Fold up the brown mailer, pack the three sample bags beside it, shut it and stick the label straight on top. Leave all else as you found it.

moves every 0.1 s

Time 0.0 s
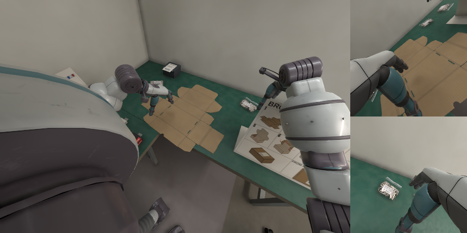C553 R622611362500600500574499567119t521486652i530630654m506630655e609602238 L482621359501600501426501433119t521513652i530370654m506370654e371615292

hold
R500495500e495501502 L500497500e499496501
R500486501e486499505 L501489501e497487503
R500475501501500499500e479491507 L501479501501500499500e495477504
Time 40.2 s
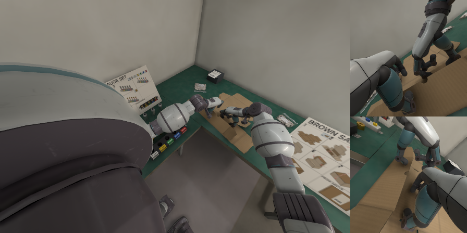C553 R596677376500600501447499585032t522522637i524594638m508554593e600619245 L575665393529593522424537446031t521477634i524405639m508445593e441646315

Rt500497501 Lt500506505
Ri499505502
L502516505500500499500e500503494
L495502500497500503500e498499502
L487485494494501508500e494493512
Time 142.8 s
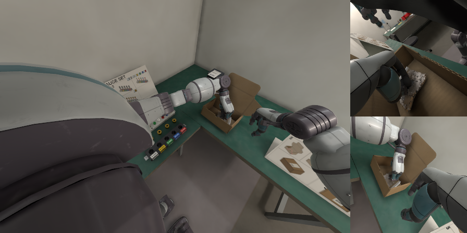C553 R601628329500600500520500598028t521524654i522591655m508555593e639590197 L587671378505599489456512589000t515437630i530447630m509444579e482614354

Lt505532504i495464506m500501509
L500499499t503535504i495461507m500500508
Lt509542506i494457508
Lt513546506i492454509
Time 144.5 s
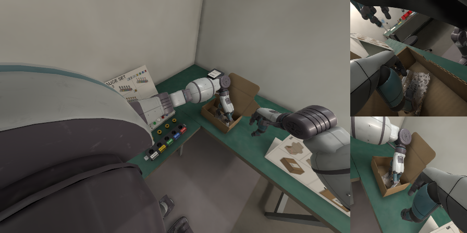C553 R601628329500600500520500598028t521524654i522591655m508555593e639590197 L587670378505599490456512589028t524476633i524408635m509446593e481614354

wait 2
Lt499503503i499498503
L500498500
L500497500t499503503
L500495500t497503506i499497505
L500495500t499501503i500499502
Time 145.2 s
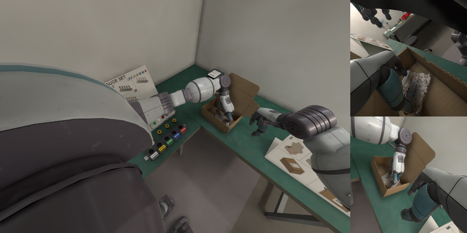C553 R601628329500600500520500598028t521524654i522591655m508555593e639590197 L587669377505599490456512589033t523479637i523405639m509446593e481614355

L500494501t499504507i499496507
L500494501t500501502i500499501
L500492500t498504506i498496506
L500492500t499501505i499497505
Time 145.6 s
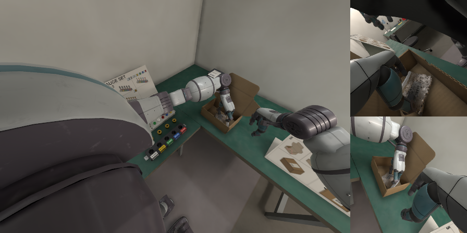C553 R601628329500600500520500598028t521524654i522591655m508555593e639590197 L587667378505599490456512589038t521482643i523402644m509446593e481613355

L500494500t500501504
Lt501500502
hold
hold
Lt500502501
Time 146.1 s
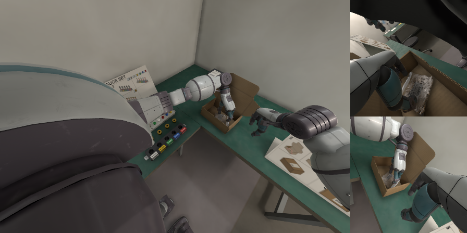C553 R601628329500600500520500598028t521524654i522591655m508555593e639590197 L587665378505599490456512589041t522484648i522399649m509446593e481613355

hold
L500499501
hold
hold
hold
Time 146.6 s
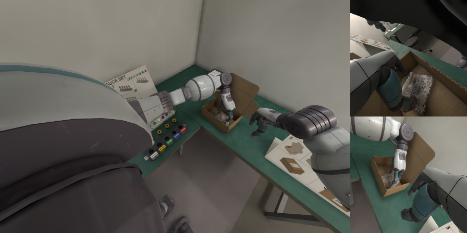C553 R601628329500600500520500598028t521524654i522591655m508555593e639590197 L587665378505599490456512589042t522485649i522399649m509446593e481613356

L497477499500493500500
L494455498501486501500e470495509
L491445498501482500500
L490450497500481501500t500499497i500502497
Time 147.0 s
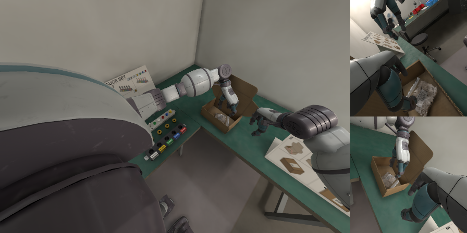C553 R601628329500600500520500598028t521524654i522591655m508555593e639590197 L585648377506600492439510578042t522485649i522399649m509446593e472611358

L491456498500481501500t501495491i501505492
L493459500501481501500t501495491i501505492
L493463501501481501500t502495492i502504492
L493462502501481501500t502496492i502504493
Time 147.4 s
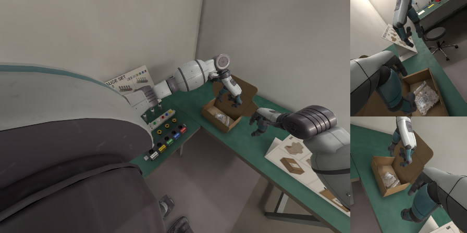C553 R601628329500600500520500598028t521524654i522591655m508555593e639590197 L581630377506600496419507558033t523479639i524406640m509446593e460609361

L494463503501481501500t501497497i500499500
L495464504500481501500t500495499i500505500m500500498
L497465505500480501500t500500499i500501498m500500501
L498466505500480502500t500500501i500502499m500500501
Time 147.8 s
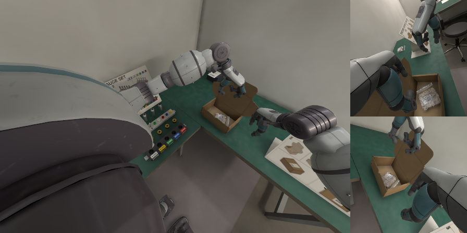C553 R601628329500600500520500598028t521524654i522591655m508555593e639590197 L579615379505600498406505532027t524475635i524409637m509446592e454605363

L498466505501481502500t501494499i501505498m500500498
L498465505501481501500t500500498i500499498m499500500
L498465504500481501500t500499499i500500499m500500499
L497465505500481502500t500503498i500497499m500500502
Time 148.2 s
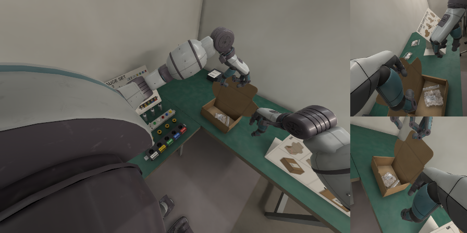C553 R601628329500600500520500598028t521524654i522591655m508555593e639590197 L578602381503600499400503508026t524474634i525409635m508446592e453600367

L498467507501481502500
L500470508501481502500m500500501
L502473510500481501500
L504476514500481501500
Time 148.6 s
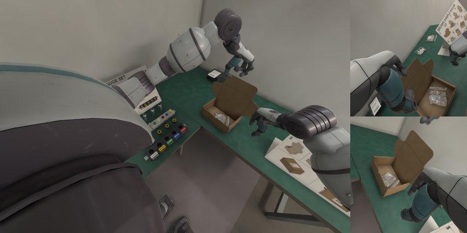C553 R601628329500600500520500598028t521524654i522591655m508555593e639590197 L578589384501600499402501480028t524475633i525408635m508446593e456594370

L505480518501481501500
L507483520501481501500
L508486523501481500500
L509490524501481500500
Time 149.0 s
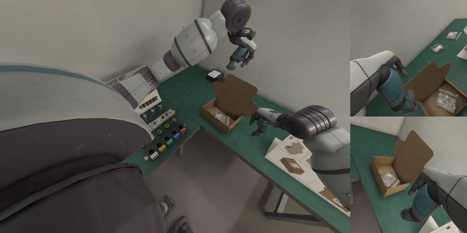C553 R601628329500600500520500598028t521524654i522591655m508555593e639590197 L581581394500600499413500450028t524475633i525408635m508446593e463590372

L510492526501481500500
L511492527501481500500
L511491527501480501500
L511492525502482501500
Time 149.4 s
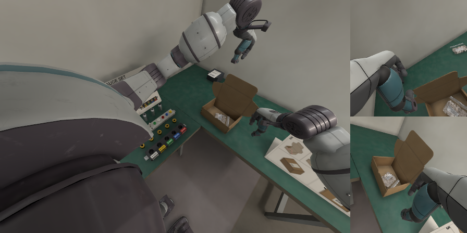C553 R601628329500600500520500598028t521524654i522591655m508555593e639590197 L585577405500600499431499428028t524475633i525408635m508446593e471587373

L507496515502489500500
L502499505501496500500
hold
hold
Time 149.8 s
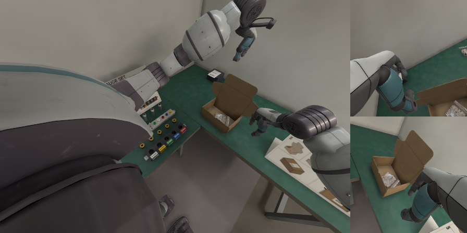C553 R601628329500600500520500598028t521524654i522591655m508555593e639590197 L586577408500600500436500423028t524475633i525408635m508446593e475585373

Le497497502
Le490488506
Le483477511
L500499501e481471512
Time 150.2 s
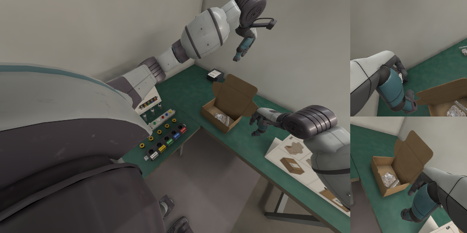C553 R601628329500600500520500598028t521524654i522591655m508555593e639590197 L586577408500600500436500423028t524475633i525408635m508446593e471580375

Le481471511
Le482471510
Le483471509
Le484471508
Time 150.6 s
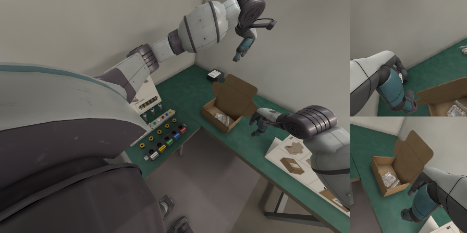C553 R601628329500600500520500598028t521524654i522591655m508555593e639590197 L586577408499600500436500423028t524475633i525408635m508446593e464568380

Le486471506
Le487471505
L499500501e488471505
Le489472504
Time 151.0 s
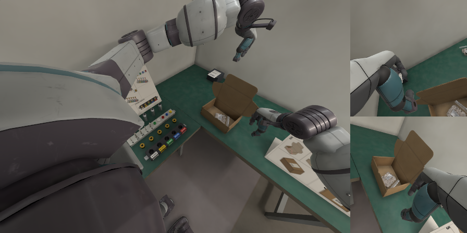C553 R601628329500600500520500598028t521524654i522591655m508555593e639590197 L586577408499600500436500423028t524475633i525408635m508446593e459555382

Le490473503
L500497500e492472502
Le493473501
Le494473501
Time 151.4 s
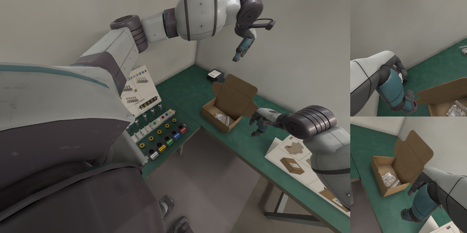C553 R601628329500600500520500598028t521524654i522591655m508555593e639590197 L586577408500600500436500424028t524475633i525408635m508446593e456544383

Le495472500
L500501500500500500500e495474500
Re502496500 L500498501e496473499
Le497473498
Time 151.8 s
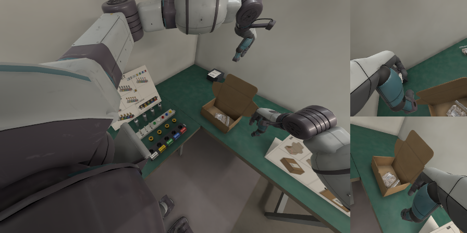C553 R600628329500600500520500598028t521524654i522591655m508555593e639590197 L586577408500600500436500424028t524475633i525408635m508446593e454532383

Le497472497
L499500500e498473497
Le499473496
Le500474496
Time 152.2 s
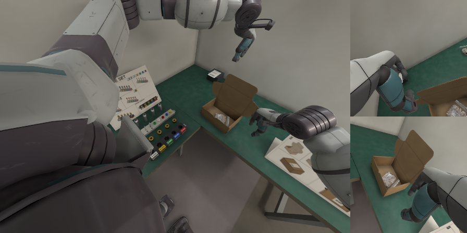C553 R601628329500600500520500598028t521524654i522591655m508555593e639589197 L586577408500600500435500424028t524475633i525408635m508446593e454521382

Le501472495
Le503474495
Le503471493
Le504470492
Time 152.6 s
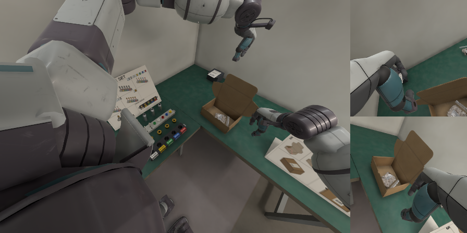C553 R601628329500600500520500598028t521524654i522591655m508555593e639589197 L586577408500600500435500424028t524475633i525408635m508446593e454509379

L499499501e505469491
Le505472491
Le507469489
Le508469488
